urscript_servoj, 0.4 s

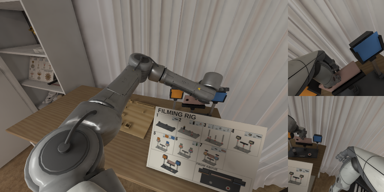R joints 69 57 -33 93 -101 83 -141, 649 -147 320, -10 28 -95, 98 21 -4, 104, tips 9 -10 133, 25 112 135, 7 113 135, -11 113 131. L joints 89 53 -95 95 50 -82 108, 790 268 181, 14 13 -98, -77 -61 -19, 3, tips 17 -40 134, 26 -59 136, 6 -59 135, -11 -47 60. Torso joints 667. Base. Head 46 33. Camera 124 69 586, 58 61 -55, 72 -69 0
servoj([1.2085, 0.9972, -0.5731, 1.6313, -1.7587, 1.4476, -2.4531]) # right
rq_move(0) # right
set_thumb([0.009, -0.010, 0.133]) # right
set_index([0.025, 0.112, 0.135]) # right
set_middle([0.007, 0.113, 0.135]) # right
set_ring([-0.011, 0.113, 0.131]) # right
servoj([1.5615, 0.9210, -1.6538, 1.6662, 0.8655, -1.4373, 1.8918]) # left
rq_move(248) # left
set_thumb([0.017, -0.040, 0.134]) # left
set_index([0.026, -0.059, 0.136]) # left
set_middle([0.006, -0.059, 0.135]) # left
set_ring([-0.011, -0.047, 0.060]) # left
set_torso([0.667])
set_base([0.000, 0.000, 0.0000])
set_head([0.8092, 0.5718])

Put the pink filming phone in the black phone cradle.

servoj([1.5537, 0.9157, -1.6632, 1.6733, 0.8332, -1.4402, 1.9059]) # left
rq_move(255) # left
set_thumb([0.016, -0.060, 0.127]) # left
set_index([0.023, -0.048, 0.130]) # left
set_middle([0.006, -0.050, 0.131]) # left
set_ring([-0.011, -0.046, 0.061]) # left
set_base([0.000, 0.000, -0.0002])
